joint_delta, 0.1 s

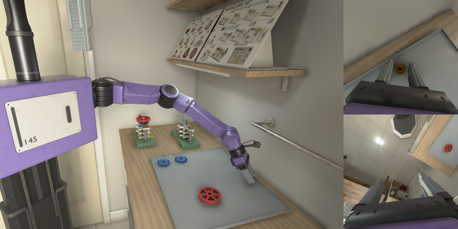R joints 157 -1 16 49 48 -139 67, 508 -166 581, 0 0 -100, 0 100 0, 94. L joints 84 58 60 54 103 32 -10, 637 569 28, 53 7 -85, 14 -99 0, 41. Torso joints 834. Base. Camera 764 -285 572, -52 80 -30, 84 55 1

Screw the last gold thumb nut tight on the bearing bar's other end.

R499500500499500499500500 L498499501497502501498460
